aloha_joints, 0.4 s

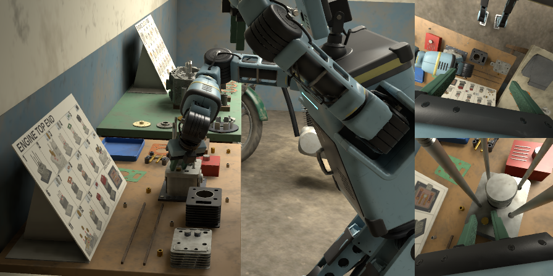R joints 120 26 -115 104 69 -97 -31, 508 -213 104, 22 -53 -82, -93 -37 -1, 29. L joints 153 2 -71 75 -56 115 -93, 365 -32 528, 0 0 -100, 0 100 0, 110. Torso joints 412. Base. Camera 570 1441 760, -9 -94 -32, -100 8 3
[2.666, 0.037, -1.242, 1.306, -0.984, 2.015, -1.626, 1.00, 2.101, 0.450, -1.998, 1.817, 1.206, -1.690, -0.540, 0.27, 0.412, 0.000, 0.000, 0.000]

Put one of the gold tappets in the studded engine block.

[2.673, 0.035, -1.239, 1.301, -0.982, 2.019, -1.627, 1.00, 2.215, 0.475, -1.961, 1.866, 1.303, -1.744, -0.572, 0.27, 0.410, 0.000, 0.000, 0.000]
